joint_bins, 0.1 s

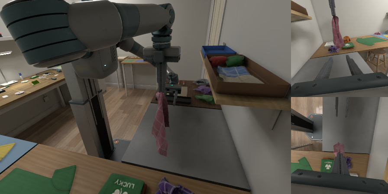R joints 103 52 -91 123 -79 93 -14, 499 -251 1138, 1 1 -100, 100 -9 0, 1. L joints 44 43 -75 105 -52 30 -81, 500 -14 938, -1 -97 -26, -100 1 0, 55. Torso joints 792. Camera 591 -769 1377, -27 85 -46, 96 28 -5

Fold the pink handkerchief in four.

128 128 128 128 128 128 128 4 128 128 128 128 128 128 128 110 128
